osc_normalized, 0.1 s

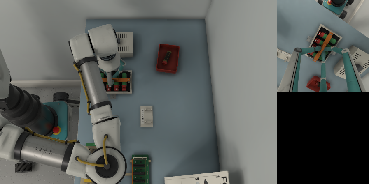R 427 31 40, 0 0 -100, 8 100 0, 7, tips 0 -13 199, 6 6 197, -5 6 197. Camera 495 -417 1071, 3 35 -94, 100 -8 0

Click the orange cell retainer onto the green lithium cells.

[0.002, 0.000, 0.049, 0.000, 0.000, 0.000, 0.88, 0.000, 0.000, 0.000, 0.000, 0.000, 0.000, 0.000, 0.000, 0.000]
